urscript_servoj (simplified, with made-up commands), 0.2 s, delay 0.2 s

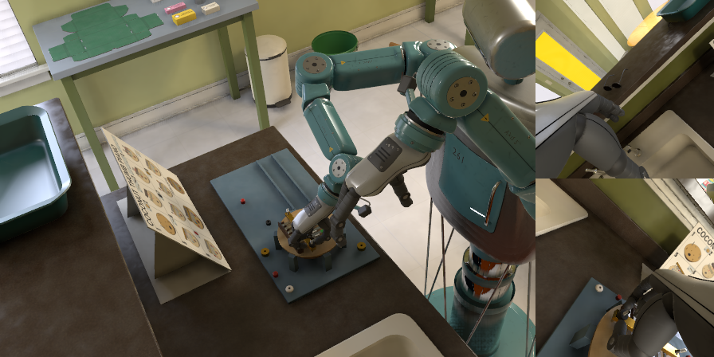R joints 100 26 -107 108 50 -78 101, 514 -91 88, 3 0 -100, 99 -16 3, 11, tips 17 29 106, 17 65 108, 7 44 70. L joints 127 20 -56 45 63 -108 19, 564 240 525, 0 0 -100, -100 0 0, 96, tips 15 12 123, 21 -106 124, 4 -106 125. Torso joints 353. Base. Camera 876 701 1137, -25 -69 -68, -89 44 -13
right: servoj([1.7520, 0.4553, -1.8748, 1.8931, 0.8700, -1.3683, 1.7616])
right: rq_move(227)
right: set_thumb([0.017, 0.029, 0.106])
right: set_index([0.017, 0.065, 0.108])
right: set_middle([0.007, 0.044, 0.070])
left: servoj([2.2087, 0.3471, -0.9819, 0.7906, 1.0973, -1.8838, 0.3399])
left: rq_move(0)
left: set_thumb([0.015, 0.012, 0.123])
left: set_index([0.021, -0.106, 0.124])
left: set_middle([0.004, -0.106, 0.125])
set_torso([0.353])
set_base([0.000, 0.000, 0.0000])

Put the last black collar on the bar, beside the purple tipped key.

right: servoj([1.7906, 0.4969, -1.8469, 1.9169, 0.9128, -1.3803, 1.7183])
right: rq_move(221)
right: set_thumb([0.017, 0.027, 0.106])
right: set_index([0.017, 0.067, 0.108])
right: set_middle([0.007, 0.043, 0.073])
set_base([0.000, 0.000, 0.0001])
